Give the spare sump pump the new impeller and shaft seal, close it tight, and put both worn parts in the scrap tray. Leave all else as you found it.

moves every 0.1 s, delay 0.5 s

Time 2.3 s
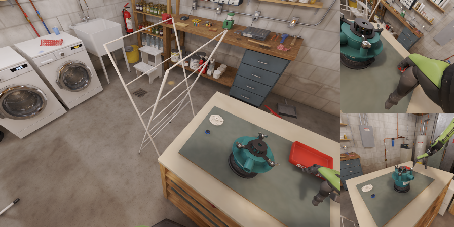C548 R632645289500600500534500594096t515488623i521606624m504606625r487607622e625537223 E520548

hold
E490503
E465512
E431524
E398536
E379543
E376543
E392537
E425526
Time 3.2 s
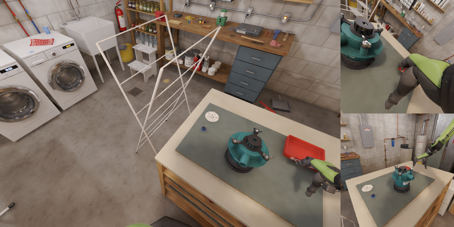C549 R627645298500600500527500596096t515488623i521606624m504606625r487607622e625537232 E515549

hold
hold
hold
hold
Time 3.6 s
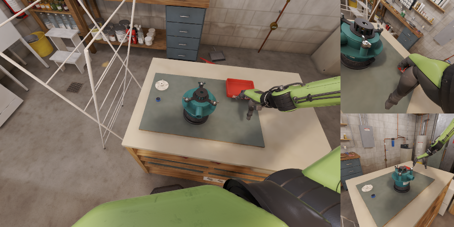C559 R580641353500600500479500598096t515488623i521606624m504606625r487607622e609533293 E488559

hold
hold
hold
R500503500e500503500
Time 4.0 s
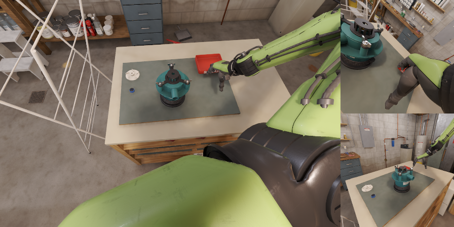C563 R555640367500600500460500592096t515488623i521606624m504606625r487607622e595532315 E476563

R500510500e500510500
R500518500e500518500
R499522500e499522500
R499521500e500521500
R499514500e500515500
hold
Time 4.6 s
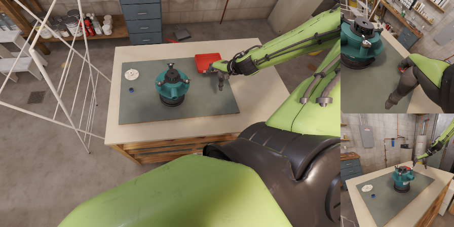C563 R555640367500600500460500592096t515488623i521606624m504606625r487607622e595532315 E476563

R500500500
hold
hold
hold
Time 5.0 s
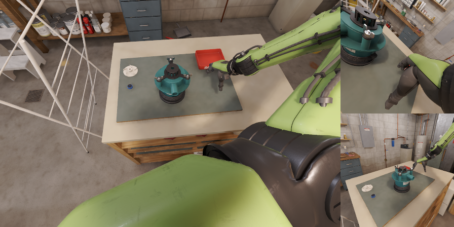C563 R555640367500600500460500592096t515488623i521606624m504606625r487607622e595531315 E476563

B494500502
B481500507
B467500512
B461499514
B468500512
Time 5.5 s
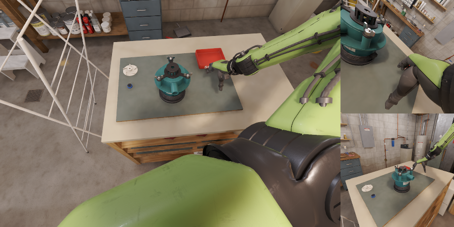C563 R555640367500600500460500592096t515488623i521606624m504606625r487607622e595532315 E476563

B483500506
hold
hold
hold
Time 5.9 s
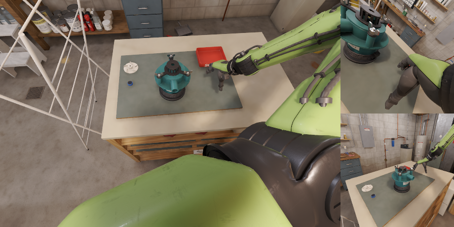C563 R555641367500600499460501592096t515488623i521606624m504606625r487607622e595532313 E476563

hold
hold
hold
hold
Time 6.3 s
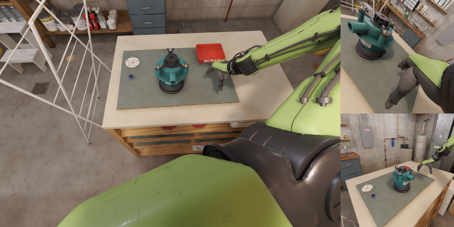C563 R555640368500600500460500592096t515488623i521606624m504606625r487607622e594532316 E476563

hold
hold
hold
Rt504502501i500502499
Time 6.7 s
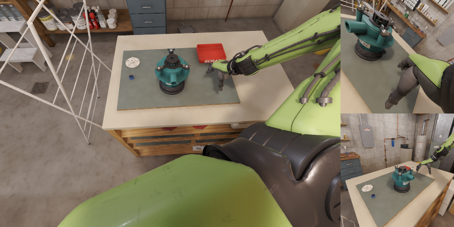C563 R555640368500600500460500592096t515488623i521606624m504606625r487607622e594532316 E476563

Rt531521502i501510496m500507499r500502499
Rt555551491i503526485m500518496r499512496
Rt553577471i505533477m500531489r497520491
Rt518587455i504527478m500536480r496532480
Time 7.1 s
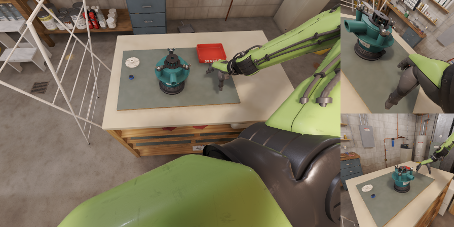C563 R555640367500600500460500592096t515488623i521606624m504606625r487607622e595532315 E476563

Rt488565462i503517483m501523485r496524483
Ri501507492m501511491
Rt489511494i500499501m500504496r499501499
Rt495498503i494480517m499485511r500495504
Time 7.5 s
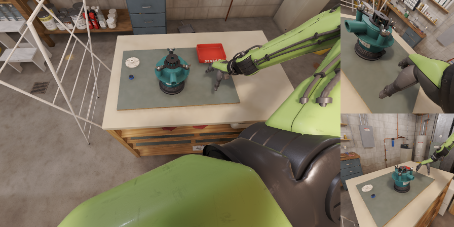C563 R555640367500600500460500592091t549509624i522616620m504615624r487611620e595532315 E476563

Rt493483510i491448527m499437520r502458520
Rt484469511i493424521m501403491r505414504
Rt473459503i497436506m503418456r507411462
Rt470462493i500467498m500461453r505448448
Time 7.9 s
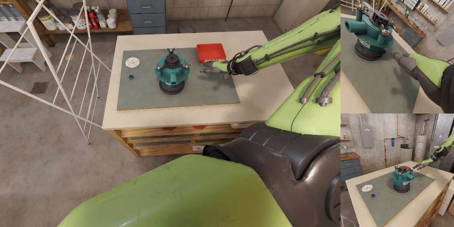C563 R555640367500600500460500592033t564598578i526642599m505649606r483642601e595532315 E476563

Rt480475493i500490498r502486465
Rt490489496i500497499m501499493
Rt497497499r500500495
R501495502503501501500t497497499i500494498
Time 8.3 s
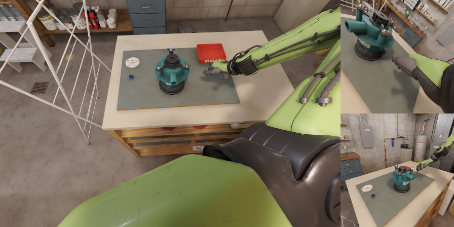C563 R555640367500600500460500592000t552584588i517587628m506583622r484593621e595532315 E476563

R502486506510503502500
R503478508516505502500i500497499
R503475508518506502500i500498500
R500475508518507502500
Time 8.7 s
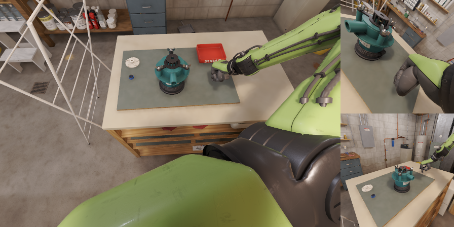C563 R555640367500600500460500592000t524547582i517553626m506544576r490540569e595532315 E476563

R497475508517508502500i500499500
R495475508516510502500i500501500
R493475507515511502500
R491476506513513502500
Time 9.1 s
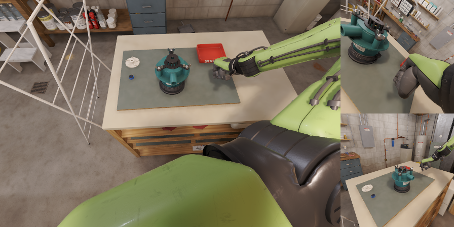C563 R555635370498599512464488592000t521544581i517548624m507544575r490541566e602536308 E476563

R488478505511515502500
R481482503506516502500
R472487501500514502500
R465490499495511503500
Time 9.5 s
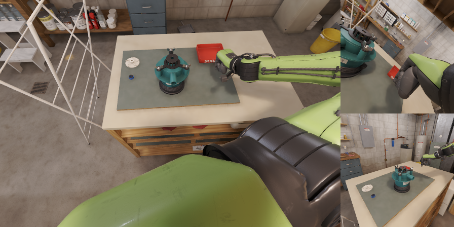C563 R555624374498593536475465590000t521544581i517547624m507544575r490541566e612553293 E476563

R457492495490507504500
R453493491487502504500
R450493489487497504500
R455492488488495503500
